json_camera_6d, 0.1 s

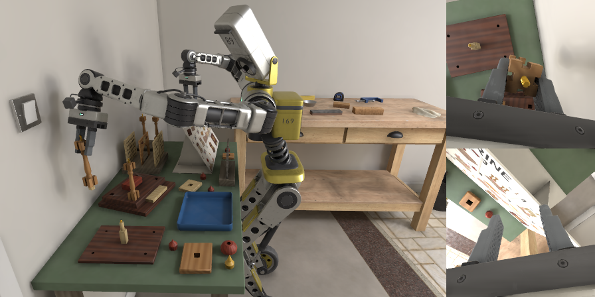R -167 -261 1456, 0 92 39, -82 -22 52, 46. L -419 6 845, -15 99 4, -90 -16 40, 29. Base. Camera 633, 0 -92 -39
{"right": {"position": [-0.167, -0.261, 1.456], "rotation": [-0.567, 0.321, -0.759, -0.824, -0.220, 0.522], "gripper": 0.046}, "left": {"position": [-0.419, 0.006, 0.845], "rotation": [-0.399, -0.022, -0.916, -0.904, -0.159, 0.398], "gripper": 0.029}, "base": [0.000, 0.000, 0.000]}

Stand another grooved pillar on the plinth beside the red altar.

{"right": {"position": [-0.167, -0.261, 1.456], "rotation": [-0.567, 0.321, -0.759, -0.824, -0.220, 0.522], "gripper": 0.046}, "left": {"position": [-0.424, 0.011, 0.909], "rotation": [-0.361, -0.014, -0.932, -0.921, -0.148, 0.359], "gripper": 0.019}, "base": [0.000, 0.000, 0.000]}
